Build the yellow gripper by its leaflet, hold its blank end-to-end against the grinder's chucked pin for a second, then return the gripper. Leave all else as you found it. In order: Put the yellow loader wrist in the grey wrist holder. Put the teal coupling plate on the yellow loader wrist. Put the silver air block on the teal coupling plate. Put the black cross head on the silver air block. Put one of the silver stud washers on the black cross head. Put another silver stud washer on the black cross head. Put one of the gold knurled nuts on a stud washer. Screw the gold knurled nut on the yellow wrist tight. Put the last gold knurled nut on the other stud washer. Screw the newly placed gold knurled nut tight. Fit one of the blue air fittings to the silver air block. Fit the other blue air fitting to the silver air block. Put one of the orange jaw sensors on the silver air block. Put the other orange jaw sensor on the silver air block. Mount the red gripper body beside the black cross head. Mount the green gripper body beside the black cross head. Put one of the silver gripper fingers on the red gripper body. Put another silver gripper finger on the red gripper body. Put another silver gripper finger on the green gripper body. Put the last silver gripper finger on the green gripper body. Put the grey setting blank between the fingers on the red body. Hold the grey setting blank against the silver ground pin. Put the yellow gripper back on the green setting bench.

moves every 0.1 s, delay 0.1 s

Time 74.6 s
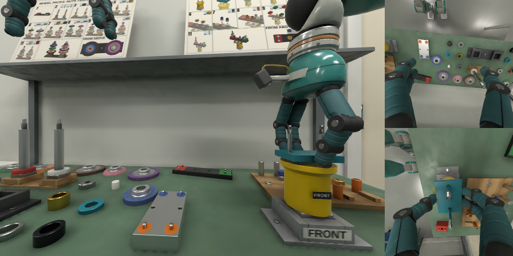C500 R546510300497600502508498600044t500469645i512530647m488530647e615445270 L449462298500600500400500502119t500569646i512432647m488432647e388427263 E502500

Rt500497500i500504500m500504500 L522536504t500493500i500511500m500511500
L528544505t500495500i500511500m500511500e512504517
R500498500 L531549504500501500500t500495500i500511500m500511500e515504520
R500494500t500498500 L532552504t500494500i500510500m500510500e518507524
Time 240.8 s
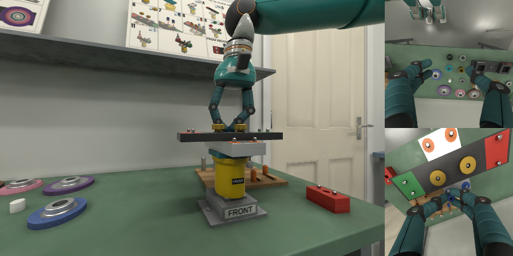C500 R521499323490599508401490507004t500490645i512510646m488512646e599443302 L433482263500600500404500473064t500541645i512460647m488460647e376436215 E482500

R500498500t500492501i500507501m500505501
R500495500t500497501i500503501
R500490500m500501500
R500486501500499500500
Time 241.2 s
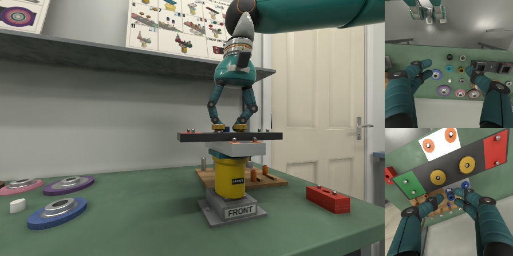C500 R521498323490599508401490507020t500481645i512518647m488518647e599443302 L433482263500600500404500473064t500541645i512460647m488460647e376436215 E482500

R501486504500497500500i500499500
R503489511500495499500
R505495518500494499500
R505505524501492500500
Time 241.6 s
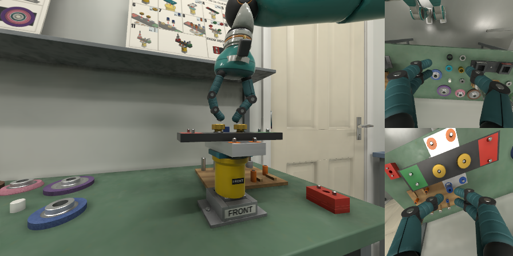C500 R522492327490599507400490502019t500481646i512518647m488518647e599442302 L433482263500600500404500473064t500541645i512460647m488460647e376436216 E482500

R506515529501490500500
R505526531501487500500
R504537532502485499500e496512508
R501544531502483499500
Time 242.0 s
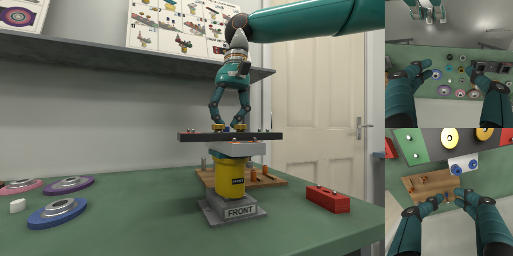C500 R524500339489599506402490485019t500481646i512517647m488518647e598447305 L433482263500600500404500473064t500541645i512460647m488460647e376436215 E482500

R498545531502483500500
R497542528502485500500
R497534523502487500500
R498523516501491500500
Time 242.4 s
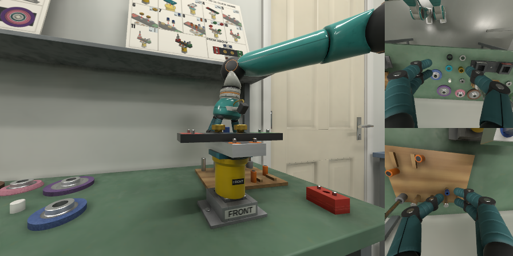C500 R523519351488599506408491462019t500481646i512517647m488518647e593455310 L433482263500600500404500473064t500541645i512460647m488460647e376436215 E482500

R499514510501496500500
R499506504
hold
R500500500
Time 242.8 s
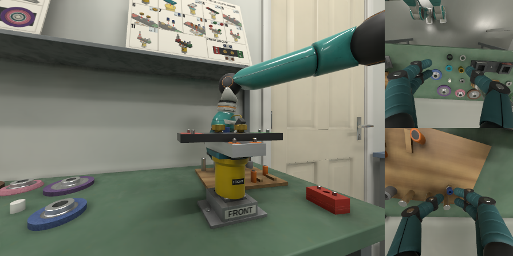C500 R523524355488599506410492456019t500481646i512517647m488518647e592457311 L433482263500600500404500473064t500541645i512460647m488460647e376436215 E482500

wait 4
R499501500
R499503500
R499507500500499501500
R499510500
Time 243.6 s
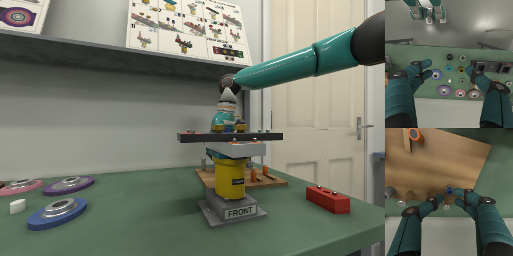C500 R523525355488599506410492457019t500481646i512517647m488518647e592457312 L433482263500600500404500473064t500541645i512460647m488460647e376436215 E482500

R499511500
R499511500e497501502
R500509500
R500505500
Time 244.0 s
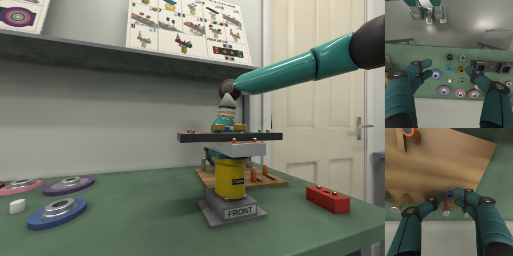C500 R522529355487599506411491456019t500481646i512517647m488518647e591459312 L433482263500600500404500473064t500541645i512460647m488460647e376436215 E482500

hold
hold
hold
Rt500506500i500494500m500494500
hold
